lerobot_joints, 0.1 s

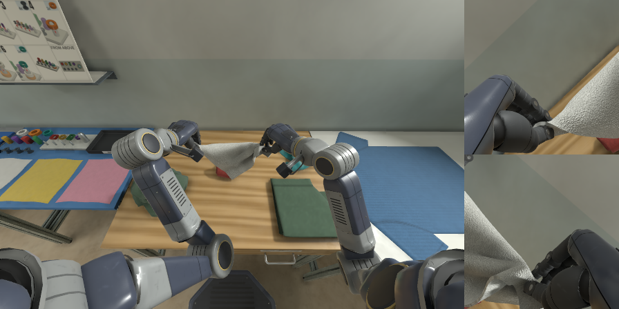R joints 48 30 -53 121 37 -68 -2, 506 -113 442, 43 24 -87, 76 43 49, 0, tips 23 36 124, 21 56 127, 5 45 124, -13 46 122, -28 49 110. L joints -50 42 52 123 -10 -95 -32, 497 120 454, 33 -9 -94, -90 26 -34, 0, tips 16 -40 125, 22 -51 126, 3 -48 126, -13 -47 122, -28 -49 109. Torso joints 648. Base. Head 0 49. Camera 111 -1 846, 66 0 -75, 0 -100 0
{"right_j1.pos": 48.0, "right_j2.pos": 30.2, "right_j3.pos": -53.2, "right_j4.pos": 121.2, "right_j5.pos": 36.9, "right_j6.pos": -68.2, "right_j7.pos": -1.9, "right_grip.pos": 0, "right_thumb_x.pos": 23.4, "right_thumb_y.pos": 36.3, "right_thumb_z.pos": 124.5, "right_index_x.pos": 20.8, "right_index_y.pos": 55.6, "right_index_z.pos": 127.1, "right_middle_x.pos": 4.7, "right_middle_y.pos": 44.6, "right_middle_z.pos": 124.2, "right_ring_x.pos": -12.9, "right_ring_y.pos": 46.5, "right_ring_z.pos": 122.0, "right_little_x.pos": -27.8, "right_little_y.pos": 49.2, "right_little_z.pos": 109.6, "left_j1.pos": -50.1, "left_j2.pos": 41.9, "left_j3.pos": 52.0, "left_j4.pos": 123.3, "left_j5.pos": -10.0, "left_j6.pos": -94.9, "left_j7.pos": -32.5, "left_grip.pos": 0, "left_thumb_x.pos": 15.8, "left_thumb_y.pos": -40.4, "left_thumb_z.pos": 125.2, "left_index_x.pos": 22.1, "left_index_y.pos": -50.8, "left_index_z.pos": 125.8, "left_middle_x.pos": 3.3, "left_middle_y.pos": -48.5, "left_middle_z.pos": 125.7, "left_ring_x.pos": -12.6, "left_ring_y.pos": -46.8, "left_ring_z.pos": 121.9, "left_little_x.pos": -28.0, "left_little_y.pos": -49.4, "left_little_z.pos": 109.2, "t1.pos": 648.0, "forward.pos": 0.0, "left.pos": 0.0, "turn_left.pos": 0.0, "pan.pos": 0.1, "tilt.pos": 48.8}

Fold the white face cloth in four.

{"right_j1.pos": 48.0, "right_j2.pos": 30.3, "right_j3.pos": -53.2, "right_j4.pos": 121.2, "right_j5.pos": 37.0, "right_j6.pos": -68.2, "right_j7.pos": -2.0, "right_grip.pos": 0, "right_thumb_x.pos": 19.8, "right_thumb_y.pos": 71.6, "right_thumb_z.pos": 106.1, "right_index_x.pos": 18.8, "right_index_y.pos": 28.6, "right_index_z.pos": 114.8, "right_middle_x.pos": 4.6, "right_middle_y.pos": 37.5, "right_middle_z.pos": 119.7, "right_ring_x.pos": -12.9, "right_ring_y.pos": 46.5, "right_ring_z.pos": 122.0, "right_little_x.pos": -27.8, "right_little_y.pos": 49.2, "right_little_z.pos": 109.7, "left_j1.pos": -50.1, "left_j2.pos": 41.9, "left_j3.pos": 52.0, "left_j4.pos": 123.3, "left_j5.pos": -9.9, "left_j6.pos": -94.9, "left_j7.pos": -32.5, "left_grip.pos": 0, "left_thumb_x.pos": 19.8, "left_thumb_y.pos": -78.0, "left_thumb_z.pos": 105.3, "left_index_x.pos": 18.7, "left_index_y.pos": -29.0, "left_index_z.pos": 115.5, "left_middle_x.pos": 5.5, "left_middle_y.pos": -37.9, "left_middle_z.pos": 120.2, "left_ring_x.pos": -12.6, "left_ring_y.pos": -46.8, "left_ring_z.pos": 121.9, "left_little_x.pos": -27.6, "left_little_y.pos": -49.9, "left_little_z.pos": 109.2, "t1.pos": 648.0, "forward.pos": -0.2, "left.pos": -0.1, "turn_left.pos": 0.0, "pan.pos": 0.0, "tilt.pos": 48.8}
